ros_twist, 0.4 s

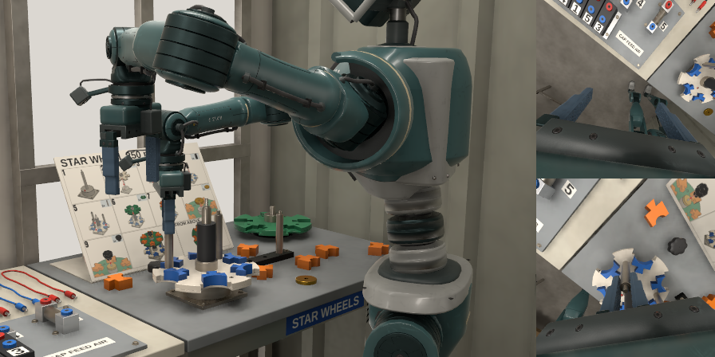R 483 4 156, 0 0 -100, 61 -79 0, 17. L 378 300 311, 0 0 -100, 1 -100 0, 110. Base. Camera -240 1282 527, 36 -91 -18, -93 -37 1

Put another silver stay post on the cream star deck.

right_twist: {linear: {x: 0.000, y: -0.001, z: -0.021}, angular: {x: 0.00, y: 0.00, z: 0.00}}
right_gripper: {position: 0.008}
left_twist: {linear: {x: 0.000, y: 0.000, z: 0.000}, angular: {x: 0.00, y: 0.00, z: 0.00}}
left_gripper: {position: 0.110}
cmd_vel: {linear: {x: 0.000, y: 0.000}, angular: {z: 0.000}}
